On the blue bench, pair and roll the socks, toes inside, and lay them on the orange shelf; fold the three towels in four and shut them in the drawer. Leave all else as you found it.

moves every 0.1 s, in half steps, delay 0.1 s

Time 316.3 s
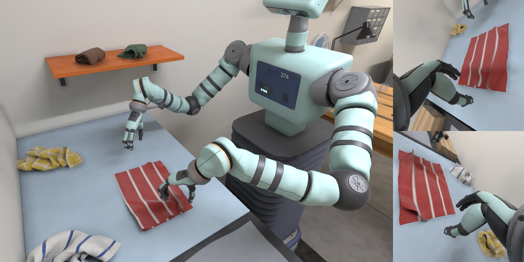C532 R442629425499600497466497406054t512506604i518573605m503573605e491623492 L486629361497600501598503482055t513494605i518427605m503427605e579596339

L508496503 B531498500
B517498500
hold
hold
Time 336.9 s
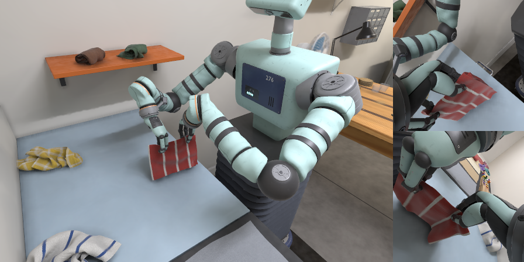C532 R473623413500600500553500415000t514536602i517549605m504547604e477617491 L495622426501600500553500415001t513466603i518452605m504453604e548596351

R484522528 L485522526498500499500
R485522526500500500500 L484522528
R485522526498500499500 L484522528
R485524526 L485522526497500501500
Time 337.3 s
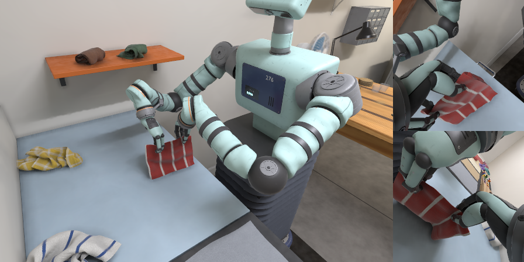C532 R469628419501600498553498415000t514536602i517549605m504547604e479619497 L490628433502600499553498415001t513466603i518452605m504453604e545598357

R485522526 L486522524
R485522526498500499500e513512516 L485522526
R485522526e514514515 L485522526500500500500
R484522527 L484522527498498499500
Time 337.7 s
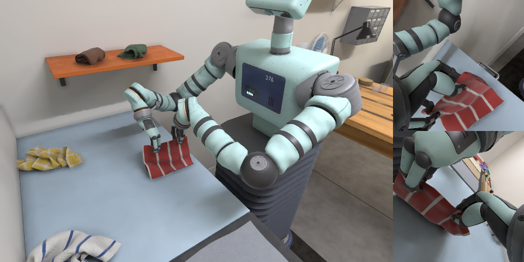C532 R465632424502600497553496415000t514536602i517549605m504547604e481622501 L486632438502600498553497415001t513466603i518452605m504453604e541600363

R482522529 L482522529
R482522529497500501500 L482520529
R482522529 L482520529497500501500
R482520529 L482520529
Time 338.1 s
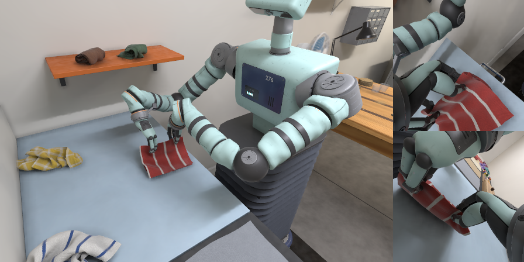C532 R461637431502600496553495415000t514536602i517549605m504547604e483623506 L482637444503600497553496415001t513466603i518452605m504453604e538601371

R480522530500500500500 L482522529
R481522528498500499500 L482522529500500500500
R482522529e510506510 L482522529498500499500
R482522529 L484522530
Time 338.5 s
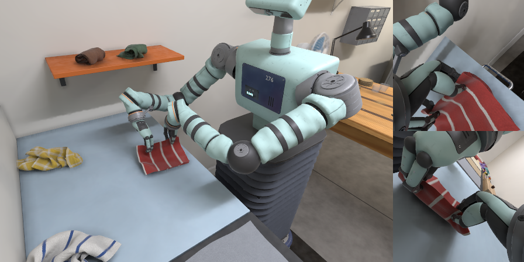C532 R456642437503600495553494415000t514536602i517549605m504547604e485624509 L477641451504600495553494416001t513466603i518452605m504453604e535601380

R482520529498500499500 L484520530e483482532
R484516527 L482516529500500500500e476468527
R484512528 L482510526e477468530
R484510528500500500500 L484508528499500502500e480472532
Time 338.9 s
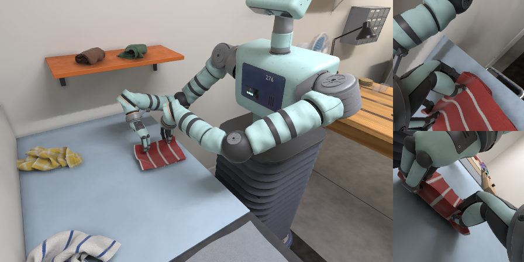C532 R451646445504600494553493416000t514536602i517549605m504547604e486624512 L473645458505600494553493415001t513466603i518452605m504453604e531596387

R482508526 L484508528497500501500e482472536
R484510528 L485510526e484474540
R486510524498500499500 L486508524e488476538
R493504514 L491504516e493486524
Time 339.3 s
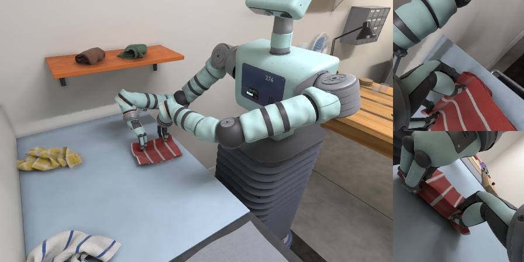C532 R447648451505600493553491416000t514536602i517549605m504547604e486623514 L468647464505600493553491416001t513466603i518452605m504453604e527590395

R499502504
hold
hold
hold
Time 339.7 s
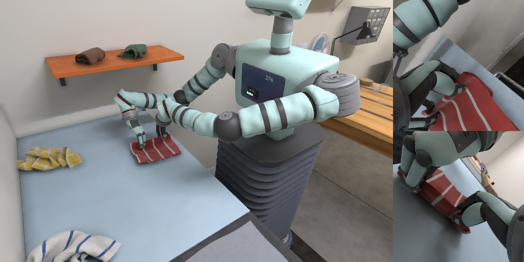C532 R446648451505600493553491416000t514536602i517549605m504547604e486623514 L468647465505600493553492416001t513466603i518452605m504453604e527590396

hold
L502502497
R504500498
hold
L503500499
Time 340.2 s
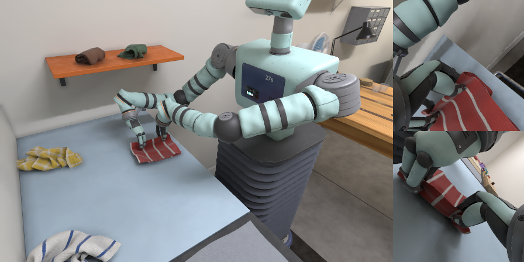C532 R447648451505600493553491416000t514536602i517549605m504547604e486623514 L468648465504600493553492416001t513466603i518452605m504453604e527590396

hold
R501500498
Lt501489496i499508497
L502500501t500495498i499505498m500501499
L501500503t500505501i499498500m500496501e495486504
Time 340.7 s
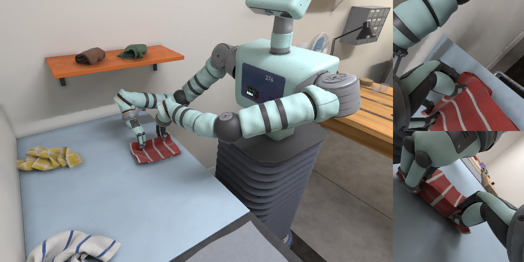C532 R447648451505600493553491416000t514536602i517549605m504547604e486623514 L468647465504600493553492416001t513466603i518452605m504453604e527590396

Lt499508501i500496500m500495501e492482504
L502500501t500510501i500493501m500493501
L502500501t500509501i500493501m500494501e495490504
L501500503t500505500m500496500e494486505
